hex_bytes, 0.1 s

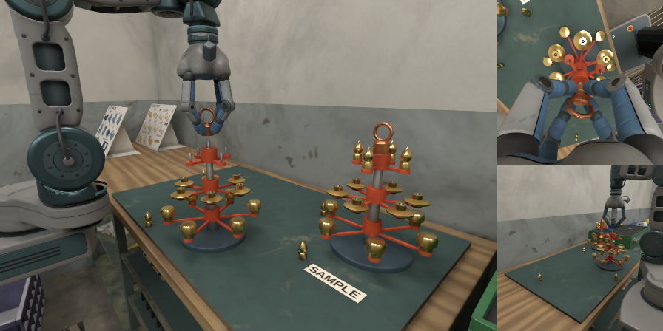R -88 68 574, 0 100 0, -86 0 51, 19, tips 0 -19 157, 19 0 156, 0 20 157, -20 0 157. Base. Camera 339, 0 26 96, 100 1 0

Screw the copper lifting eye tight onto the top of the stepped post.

800800800800800800F87800800800800800800800800800800800800800800800
